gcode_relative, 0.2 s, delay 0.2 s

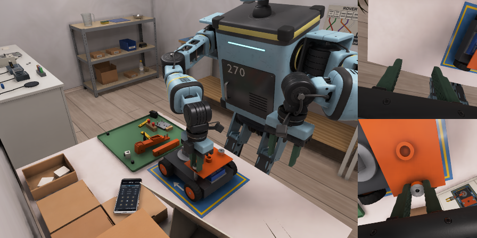R 476 104 930, 0 0 -100, 5 100 1, 22. L 364 336 1052, 0 1 -100, 2 -100 -1, 55. Base. Camera 945 579 1517, -55 -66 -51, -76 65 -2

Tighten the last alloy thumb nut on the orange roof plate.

T1 G91 G1 X0.1 Y0.0 Z0.0 A0.2 B0.5 C-24.4 S0.2
